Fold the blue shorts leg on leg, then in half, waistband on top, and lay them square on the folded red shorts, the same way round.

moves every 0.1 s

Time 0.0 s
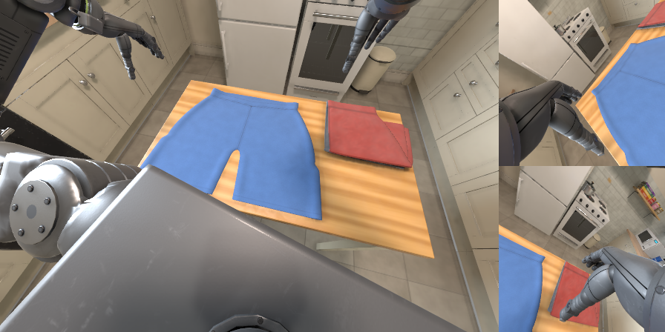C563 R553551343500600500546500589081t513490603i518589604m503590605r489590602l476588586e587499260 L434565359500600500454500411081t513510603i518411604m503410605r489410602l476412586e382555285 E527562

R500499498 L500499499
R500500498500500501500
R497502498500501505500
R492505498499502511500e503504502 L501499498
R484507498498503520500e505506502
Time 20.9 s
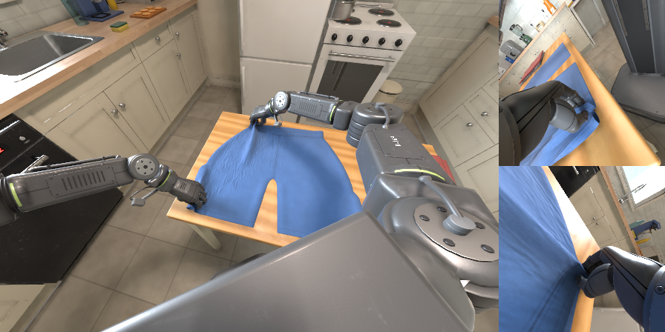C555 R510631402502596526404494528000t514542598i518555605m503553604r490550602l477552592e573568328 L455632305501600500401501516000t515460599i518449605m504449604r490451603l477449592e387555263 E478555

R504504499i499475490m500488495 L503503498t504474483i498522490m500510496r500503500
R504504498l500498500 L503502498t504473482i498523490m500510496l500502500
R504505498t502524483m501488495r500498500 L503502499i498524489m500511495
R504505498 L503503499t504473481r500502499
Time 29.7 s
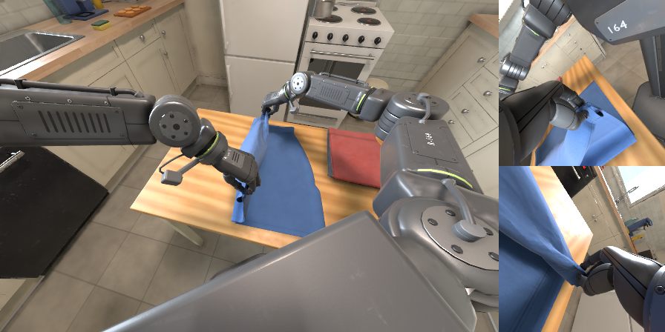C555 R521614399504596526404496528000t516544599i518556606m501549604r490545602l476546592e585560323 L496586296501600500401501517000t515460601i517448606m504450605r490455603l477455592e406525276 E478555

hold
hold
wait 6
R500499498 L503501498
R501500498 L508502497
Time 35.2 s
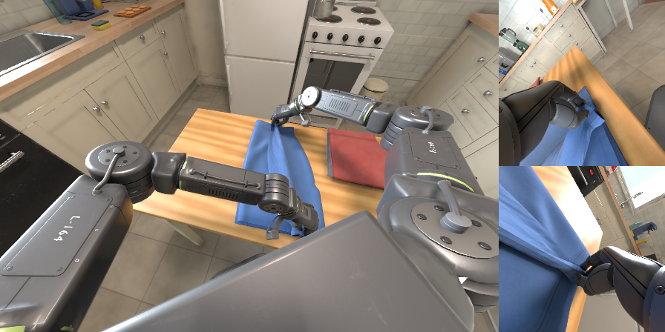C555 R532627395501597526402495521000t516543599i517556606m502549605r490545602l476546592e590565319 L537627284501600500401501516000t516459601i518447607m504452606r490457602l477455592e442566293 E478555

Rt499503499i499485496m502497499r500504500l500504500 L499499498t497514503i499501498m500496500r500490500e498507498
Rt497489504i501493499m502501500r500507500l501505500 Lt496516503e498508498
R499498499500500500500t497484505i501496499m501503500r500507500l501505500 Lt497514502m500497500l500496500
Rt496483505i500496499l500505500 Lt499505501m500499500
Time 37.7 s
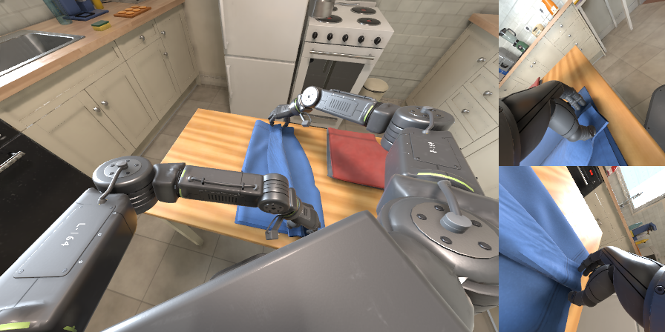C555 R532626395501596526402495521041t512513604i518566605m503566605r490567602l477569592e590565319 L537627284501600500401501517042t512488604i518434605m503433605r490433602l477431592e440574290 E478555

Le500509497
R499498499t500498500 Lm500499500
hold
hold
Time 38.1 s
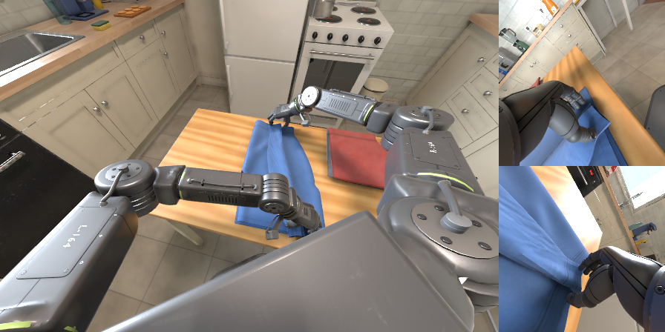C555 R532626396501596526402495521045t513510604i518568605m503568605r490569602l477570592e590565319 L537627284501600500401501516046t512490604i518431605m503431605r490431602l477429592e440576290 E478555

Rt500495500i500505500m500504500r500505500l500502500 Lt500504500i500496500m500496500r500496500l500497500
Le500505498
R499498499m500504500l500502500 L499499499l500497500
Rr500501500l500503500
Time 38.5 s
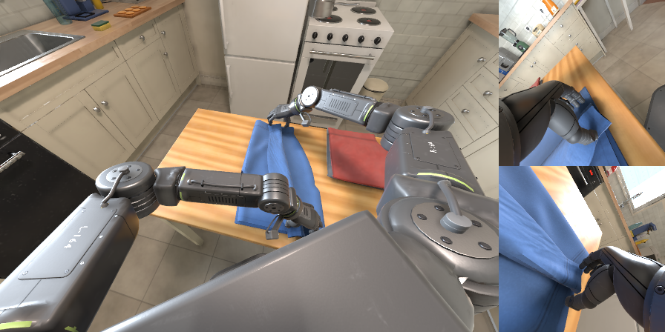C555 R532626396501596526402495521054t513506605i518573605m503572605r490573602l477573592e590565319 L537627284501600500401501516053t512493604i518428605m503428605r490427602l476425592e440577289 E478555

hold
hold
Rt500496500i500504500m500504500r500504500l500504499 Lt500505500i500495500m500495500r500495500l500496498e500504499
L500499498e500508497
Le500509497
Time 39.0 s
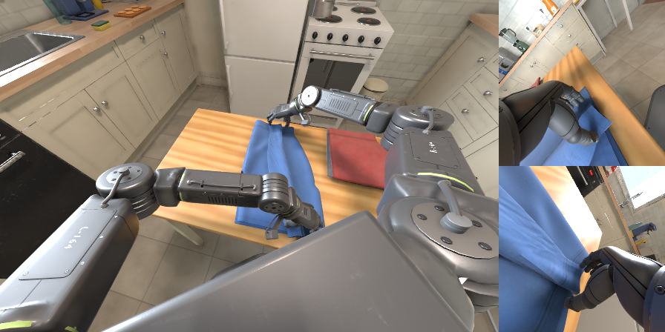C555 R532626396501596526402495521060t513503605i518576605m503576605r490576602l477577591e590565319 L537627284501600500401501517060t512497604i518424606m503424605r490424602l477424591e440578289 E478555

R499498499 L499498499m500499500
Rt500495500i500505500m500505500r500505500l500504498 Lt501504500i500496500m500496500r500496500l500494498
R499498499 L499498499t501504500i500496500r500496500e500506497
R499498499t500496500i500504500l500504498 Lt500504500i500496500m500496500r500496500l499494498e500509496
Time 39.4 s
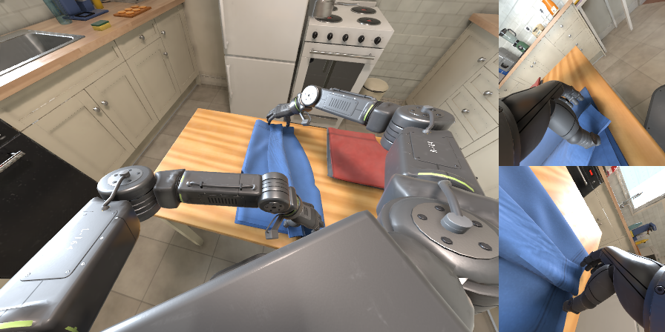C555 R532626396501596526402495521069t513499605i518580605m503580605r490581602l477581589e590564319 L537626284501600500401501517068t513501604i518420606m503420605r489420602l477421590e439580288 E478555

R499497499t500495500i500505500m500506500r500505500l500504498 L499498499t500506500i500495500m500494500r500494500l499494497e500511495
R498497499t500495500i500505500r500505500l500504498 L499498499t500504500m500496500r500496500e500511495
R498497499t500493499i500507499m500508500r500507500l500505497 Lt500507499i500493499m500492500r500493500l500494497e501511495
Rr500505500 L499498499
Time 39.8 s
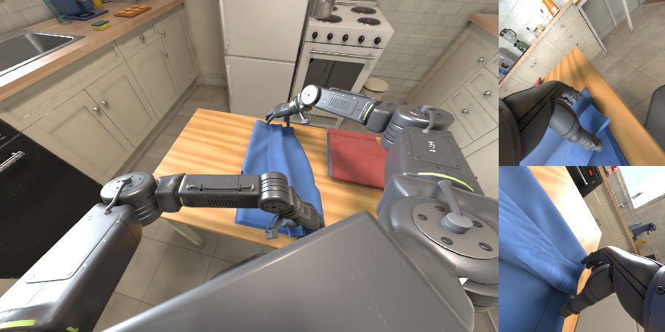C555 R531625396501596526402495521081t513493604i518587605m503586606r489587603l477585587e589564319 L537626284501600500401501516080t513507604i518414605m503414605r489414603l476415587e439583287 E478555

R499498498 Lm500496500
hold
hold
hold
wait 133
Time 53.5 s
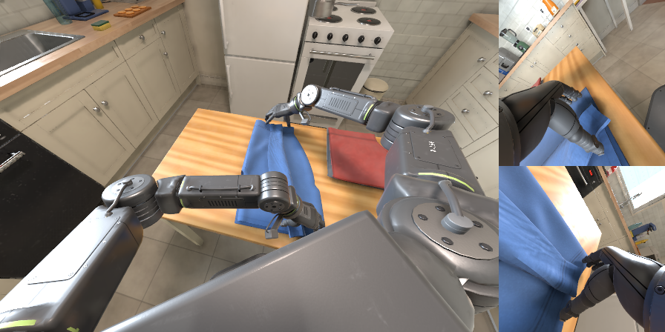C555 R531625396501596526402495521081t513490603i518589604m503590605r489590602l477588585e590564319 L537625284501600500401501516081t512510603i518412605m503410605r489410602l476412586e439584286 E478555

R498499497500500499500 L499500499500499499500e500508496
R497499494500501497500 L499501499500499498500e498513493
R496499492499501496500 L499503499499500497500e497517490
R496499490499502494500 L498504499499500496500e496517489
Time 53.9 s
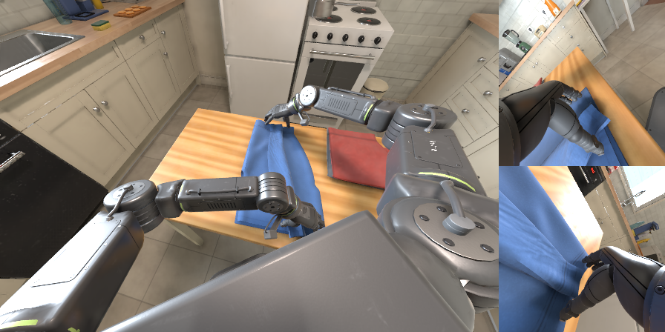C555 R530625394504597526403498522081t513490603i518589604m503590605r489590602l477588585e590564319 L537626284504600499401504516081t512510603i518412605m503410605r489410602l476412586e439587284 E478555

R496501490498502493500 L498505500499500495500
R496502489498502493500 L498505500499500495500
R497503491499502493500 L498504500499500495500
R498504492499502493500 L498504500499500495500
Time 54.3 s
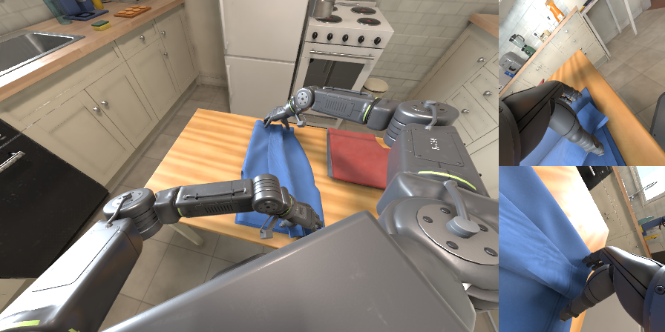C555 R530626391512596524403506525081t513490603i518589604m503590605r489590602l477588585e590562320 L536628285509600498402509516081t512510603i518412605m503410605r489410602l476412586e437592282 E478555

R498504493499501494500 L498504500499499495500
R498503494499501495500 L499503499500500496500
R499502496 L499502499500500497500
hold
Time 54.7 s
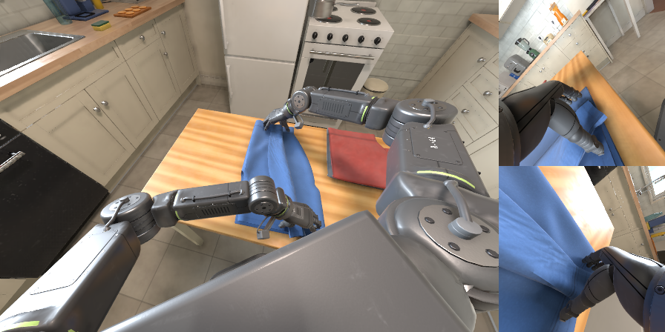C555 R530628390517596523404511526081t513490603i518589604m503590605r489590602l477588585e589561320 L536629285513599498402514516081t512510603i518412605m503410605r489410602l476412586e435594280 E478555

hold
hold
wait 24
B499499500
B498498500
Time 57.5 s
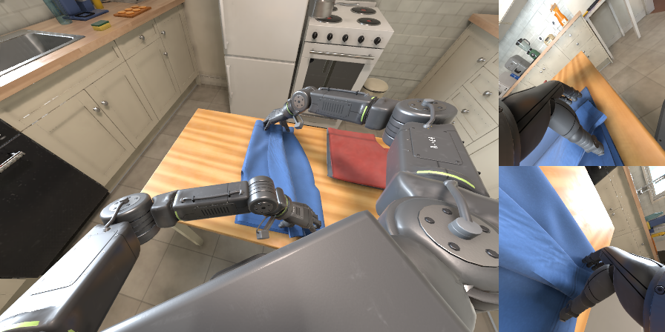C555 R530628390518596523404512525081t513490603i518589604m503590605r489590602l477588585e589561320 L536629285514599498402514516081t512510603i518412605m503410605r489410602l476412586e435594280 E478555

B498497500
B497496500
B496494500
B496493500
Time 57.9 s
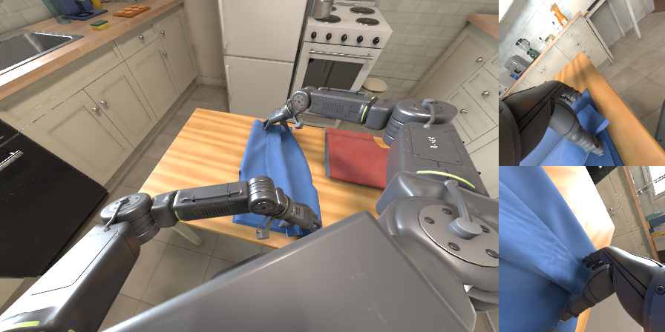C555 R530628390518596523404512526081t513490603i518589604m503590605r489590602l477588585e589561320 L536629285514599498402514516081t512510603i518412605m503410605r489410602l476412586e435594280 E478555

B496493500
B495493500
B494492500
B494491500
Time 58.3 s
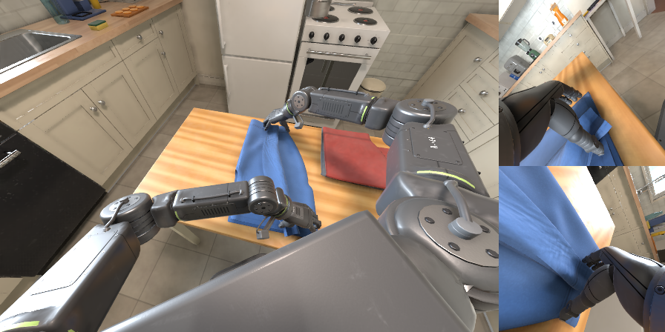C555 R530628390518596523404512525081t513490603i518589604m503590605r489590602l477588585e589561321 L536629285514599498402514516081t512510603i518412605m503410605r489410602l476412586e434594280 E478555

B494491500
B494491500
B493491500
B494491500
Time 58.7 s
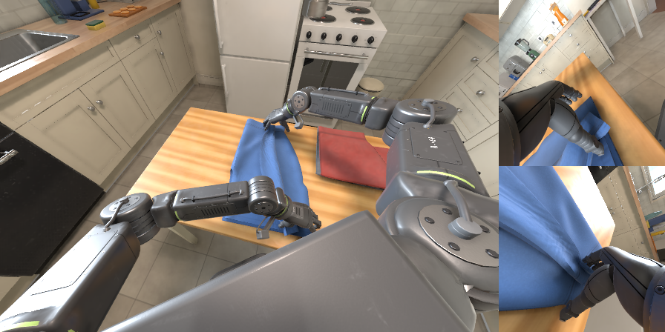C555 R530628390517596523404511525081t513490603i518589604m503590605r489590602l477588585e589561320 L536629285514599498402514516081t512510603i518412605m503410605r489410602l476412586e435594280 E478555

B494492500
B495492500
B495493500
B495493500
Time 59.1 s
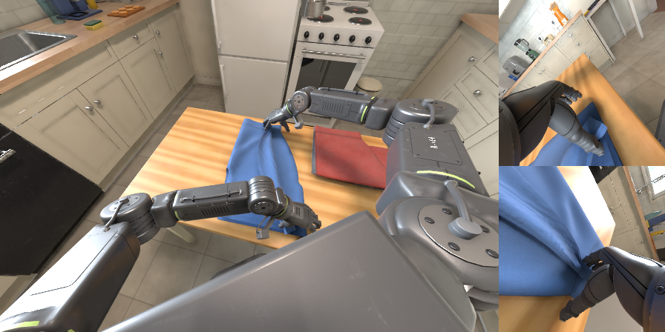C555 R530628390517596523404511525081t513490603i518590604m503590605r489590602l477588585e588561321 L536629285514599498402514516081t512510603i518412605m503410605r489410602l476412586e434594280 E478555

B495494500
Rm501499500 B496495500
B497496500
B498497500
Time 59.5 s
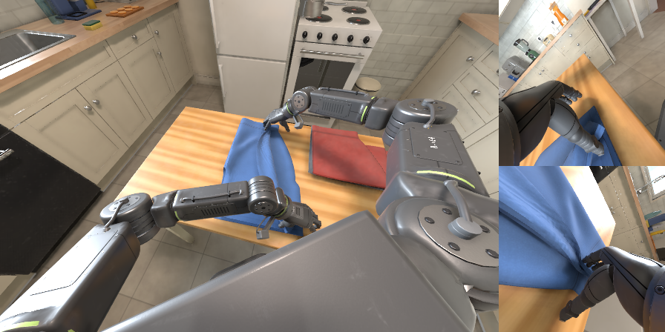C555 R530628390517596523404511525081t513490603i518590604m504590605r489590602l477588585e589561321 L536629285514599498402514516081t512510603i518412605m503410605r489410602l476412586e434594280 E478555

B499498500
Rm500499500
hold
hold
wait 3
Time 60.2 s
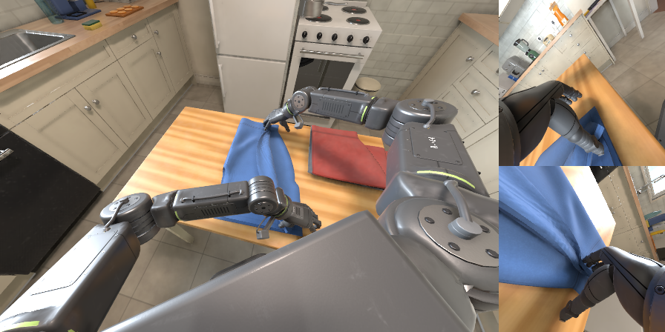C555 R530628390517596523404511525081t513489603i518590604m504589605r489590602l477588585e589561321 L536629285514599498402514516081t512510603i518412605m503410605r489410602l476412586e435594280 E478555

Rm499500500
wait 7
Rm501500500
hold
Rm501501500
hold
hold
hold
hold
Rm499500500
Ri500499500
hold
Rm500499500
hold
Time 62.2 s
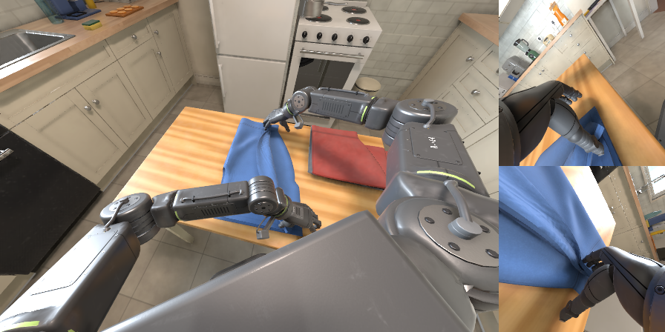C555 R530628390517596523404511525081t513489603i518589604m503590605r489590602l477588585e589561320 L536629285514599498402514516081t512510603i518412605m503410605r489410602l476412586e435594280 E478555

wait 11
B499499500
B498497500
B496495500
B494492500
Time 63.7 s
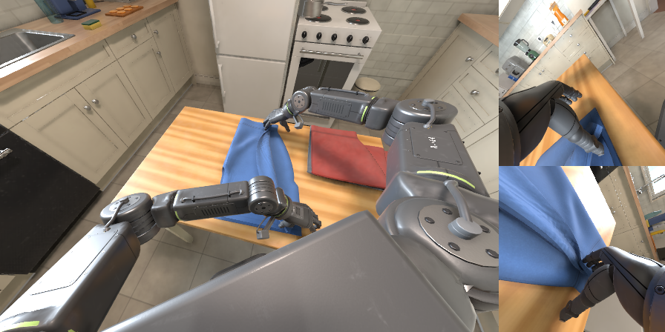C555 R530628390517596523404512526081t513489603i518589604m503590605r489590602l477588585e589561320 L536629285514599498402514516081t512510603i518412605m503410605r489410602l476412586e435594280 E478555

B493490500
B492489500
B492489500
B492489500
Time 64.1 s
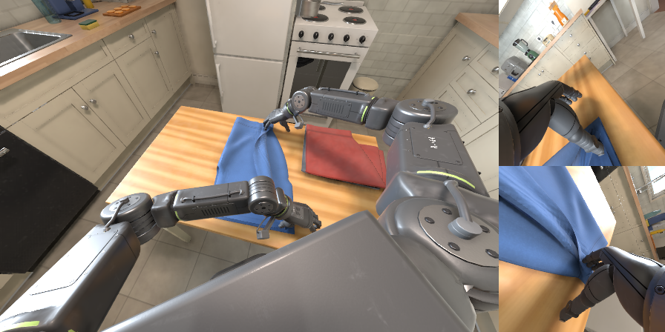C555 R530628390517596523404511526081t513489603i518589604m503590605r489590603l477588585e590561320 L536629285514599498402514516081t512510603i518412605m503410605r489410602l476412586e435594279 E478555

B492489500
B493491500
B495494500
B498496499
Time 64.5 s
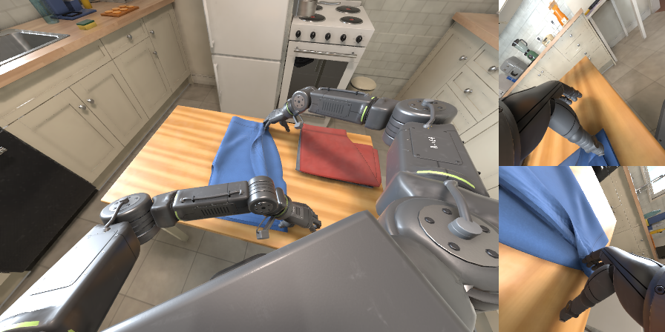C555 R529628390517596523404511526081t513489603i518589604m503590605r489590603l477588585e588561321 L536629285514599498402514516081t512511603i518412605m503410605r489410602l476412586e434594280 E478555

hold
hold
hold
hold
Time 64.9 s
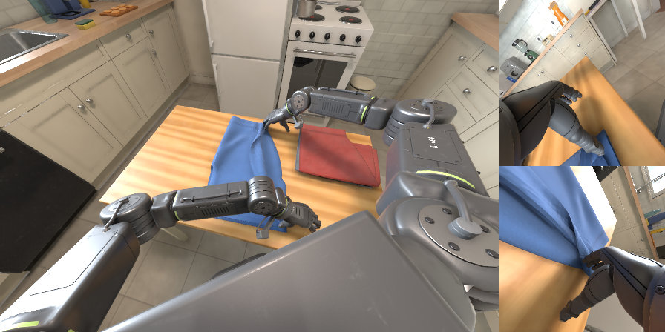C555 R530628390517596523404512525081t513489603i518589604m503590605r489590603l477588585e589561320 L536629285514599498402514516081t513511603i518412605m503410605r489410602l476412586e435594279 E478555

hold
hold
hold
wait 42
R500494498
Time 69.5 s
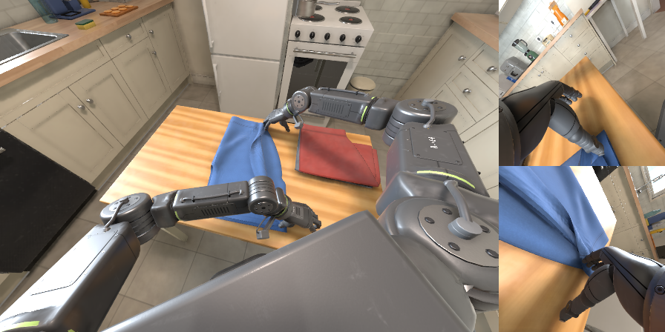C555 R530628390517596523404511525081t513489603i518589604m503590605r489590603l477588585e589561320 L536629285514599498402514516081t513511603i518412605m503410605r489410602l476412586e435594280 E478555

R501489498499500499500
R501485497498500498500
R500483496497500498500
R499482495497500498500
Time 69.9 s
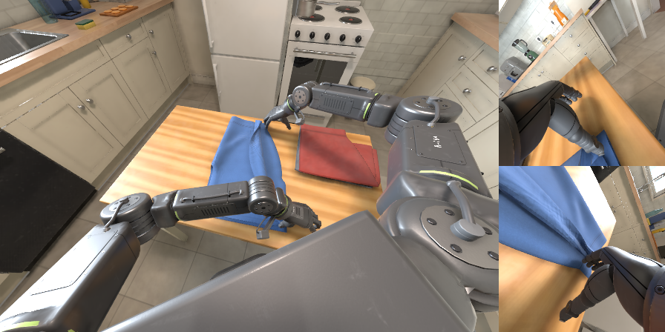C555 R530623389519596520404514525081t513489603i518589604m503589605r489590603l477588585e589560320 L536629285514599498402514516081t513511603i518412605m503410605r489410602l476412586e435594280 E478555

R499482494497500498500
R498483494496500498500
R496486492496499497500
R491489489495499496500
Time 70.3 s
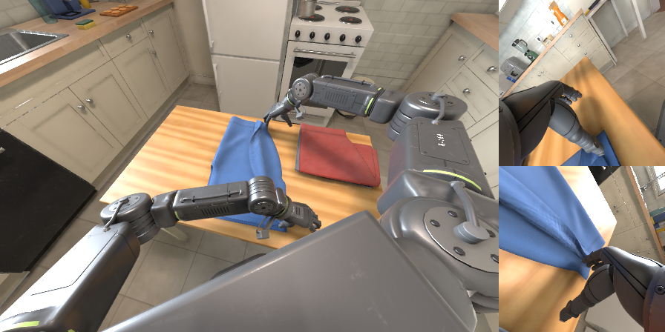C555 R530619387521596517404517524081t513489603i518589604m503589605r489590603l477588585e589558321 L536629285514599498402514516081t513511603i518412605m503410605r489410602l476412586e435594280 E478555

R485492484495499496500
R478493477494499495500
R473495471493499495500
R468495466493499495500
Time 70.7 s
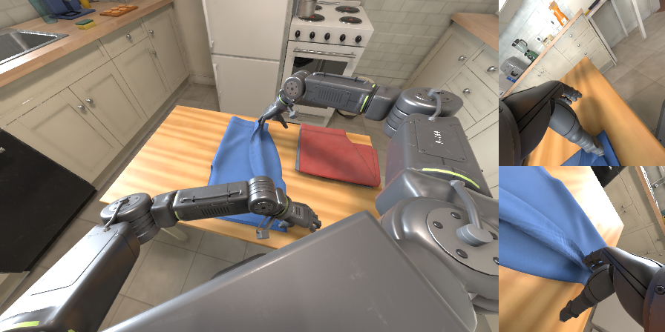C555 R523617380526596510405524522081t513489603i518589604m503589605r489590603l477588585e587557322 L536629285514599498402514516081t513511603i518412605m503410605r489410602l476412586e435594280 E478555

R465496462493499495500e487494508
R466497460493499495500
R469498460493499494500
R473500461493499495500
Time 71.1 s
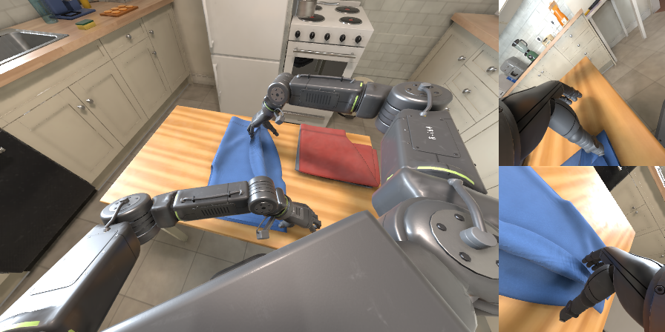C555 R513616368532595503407531519081t513489603i518589604m503589605r489590603l477588585e583555325 L536629285514599498402514516081t513511603i518412605m503410605r489410602l476412586e435594280 E478555

R476502463494499495500
R479505464494499495500
R480508466495499495500
R484510471495499496500
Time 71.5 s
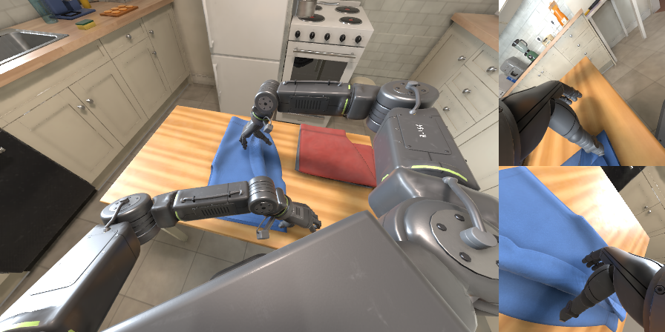C555 R507618357537593499408537516081t513489603i518589604m503589605r489590603l477588585e579556327 L536629285514599498402514516081t513511603i518412605m503410605r489410602l476412586e435594280 E478555

R487511476495499496500
R492511484
R494511490
R497510495
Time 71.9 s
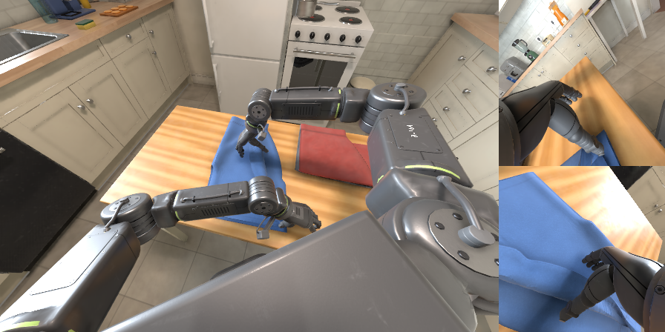C555 R503622351540591495410541513081t513489603i518589604m503589605r489590603l477588585e576557328 L536629285514599498402514516081t513511603i518412605m503410605r489410602l476412586e435594280 E478555

R498510497
R499509498e497502501
R499508498e497502501
Re498500501
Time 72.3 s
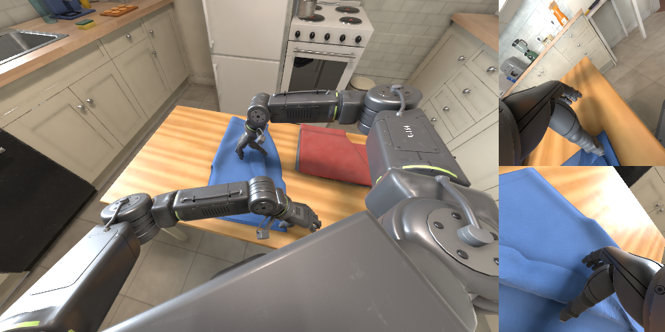C555 R503625351540591495410541513081t513489603i518589604m503589605r489590603l477588585e575558328 L536629285514599498402514516081t513511603i518412605m503410605r489410602l476412586e435594280 E478555

hold
hold
hold
R500500499
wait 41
R501500498
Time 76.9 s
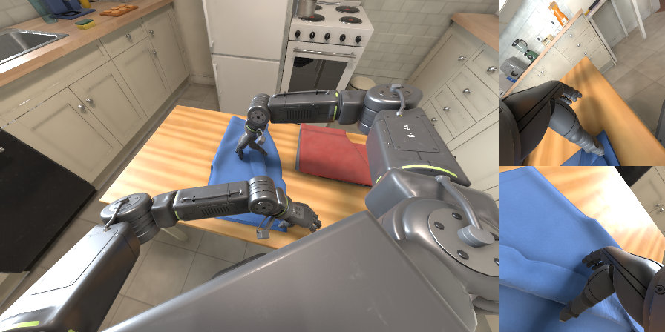C555 R503625351540591495410540513081t513489603i518589604m503589605r489590603l477588585e575558328 L536629285514599498402514516081t513511603i518412605m503410605r489410602l476412586e435594280 E478555

R503500498
R505500498
R507500498
R508500498
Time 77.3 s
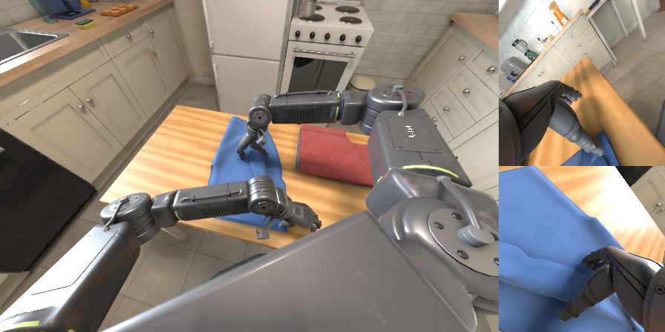C555 R504625350540591495409540513081t513489603i518589604m503589605r489590603l477588585e576558328 L536629285514599498402514516081t513511603i518412605m503410605r489410602l476412586e435594280 E478555

R509500498
R510499497
R512499497
R513499497
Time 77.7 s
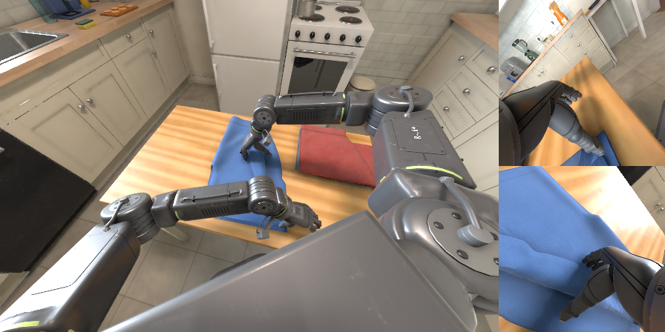C555 R507626350540591495409540513081t513489603i518589604m503589605r489590603l477588585e579558327 L536629285514599498402514516081t513511603i518412605m503410605r489410602l476412586e435594280 E478555

R515499497
R516499497
R518499497
R519499496
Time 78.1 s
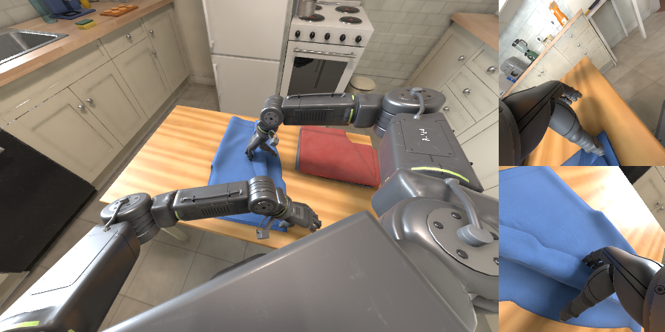C555 R513626349540592495409540513081t513489603i518589604m503589605r489590603l477588585e584558324 L536629285514599498402514516081t513511603i518412605m503410605r489410602l476412586e435594280 E478555

R519499496
R520499496
R520498497
R520498497
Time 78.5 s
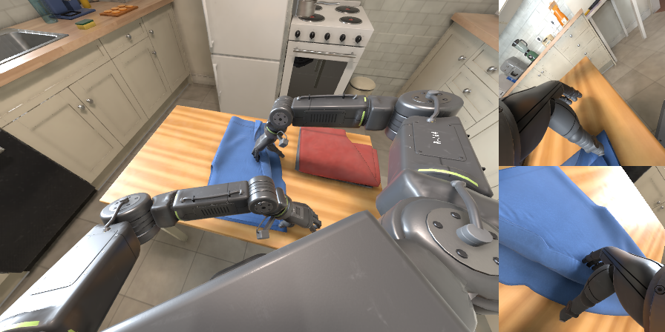C555 R519625349540592495409540513081t513489603i518589604m503589605r489590603l477588585e589557321 L536629285514599498402514516081t513511603i518412605m503410605r489410602l476412586e435594280 E478555

R520498497
R520499497
R519499497
R520498497
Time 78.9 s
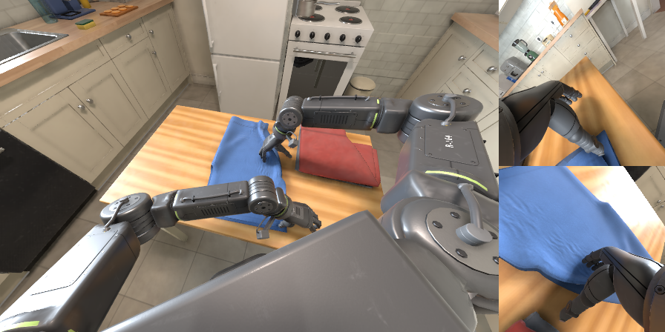C555 R525625348540592495409540513081t513489603i518589604m503589605r489590603l477588585e594557317 L536629285514599498402514516081t513511603i518412605m503410605r489410602l476412586e435594280 E478555

R519498497
R519498497
R518498497
R516498497
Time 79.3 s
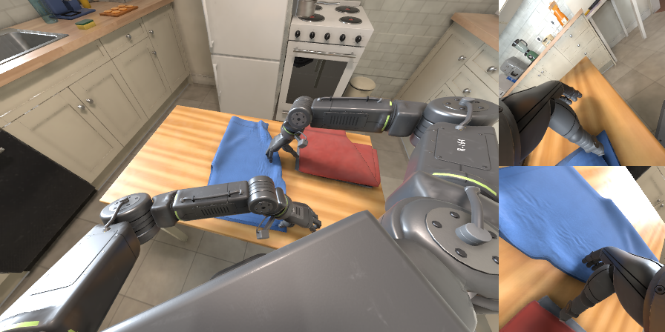C555 R532625347540592495409540513081t513489603i518589604m503589605r489590603l477588585e599556314 L536629285514599498402514516081t513511603i518412605m503410605r489410602l476412586e435594280 E478555

R515498497
R513498497
R512497498
R510495498
